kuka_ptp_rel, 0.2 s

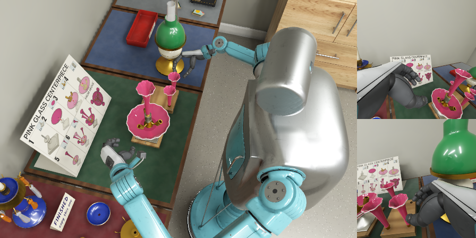R joints -25 29 36 96 94 -50 -3, 349 -450 132, 38 70 -60, 88 -47 2, 36, tips 15 21 125, 24 72 126, 6 73 125. L joints 57 41 -48 104 81 -53 46, 496 60 346, -23 -73 -65, -96 29 0, 40, tips 15 -19 125, 24 -74 126, 6 -75 125. Torso joints 407. Base. Camera 307 537 1308, 2 -53 -85, -100 -9 4

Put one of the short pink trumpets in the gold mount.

R: PTP_REL {A1 1.39, A2 -0.75, A3 -2.31, A4 -1.29, A5 -1.80, A6 1.52, A7 -0.10}
R: GRIP(36.0)
L: PTP_REL {A1 0.03, A2 -0.05, A3 -0.03, A4 -0.03, A5 -0.04, A6 -0.01, A7 0.02}
L: GRIP(40.2)
